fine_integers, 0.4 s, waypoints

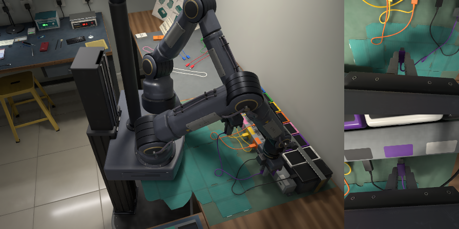R 501 -173 37, 0 0 -100, 30 -95 0, 15. L 358 -49 146, 0 0 -100, 29 -96 0, 12. Base. Camera 147 -798 998, -2 70 -71, 100 1 -2
50127,-17308,3740,31019,4753,52,1476,35768,-4870,14577,-31049,-4637,3,1185,0,0,0

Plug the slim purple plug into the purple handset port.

50431,-17194,3772,31021,4755,52,0,35662,-4906,14548,-31049,-4633,6,0,6,3,-4
